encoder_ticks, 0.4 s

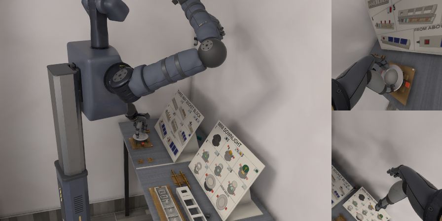R joints 126 43 -76 109 -94 97 -118, 475 -145 695, 15 1 -99, 99 6 15, 96, tips 15 -12 123, 21 106 124, 4 106 125, -13 107 122, -28 104 102. L joints 5 46 -57 117 -9 -84 101, 359 247 69, 1 -1 -100, -81 -59 0, 56, tips 15 -12 125, 24 -83 126, 6 -82 125, -10 -41 65, -21 -40 59. Torso joints 859. Base. Camera -387 -1243 1006, 47 77 -43, 86 -51 4
3477,2538,1187,3288,983,3152,708,96,15,-12,123,21,106,124,4,106,125,-13,107,122,-28,104,102,2107,2576,1394,3374,1944,1093,3202,56,15,-12,125,24,-83,126,6,-82,125,-10,-41,65,-21,-40,59,859,0,0,2048

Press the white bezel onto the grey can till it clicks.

3477,2538,1187,3288,983,3152,708,96,15,-12,123,21,106,124,4,106,125,-13,107,122,-28,104,102,2108,2572,1394,3367,1949,1095,3198,61,15,-9,125,24,-85,126,7,-84,125,-10,-41,67,-21,-40,60,859,0,0,2048
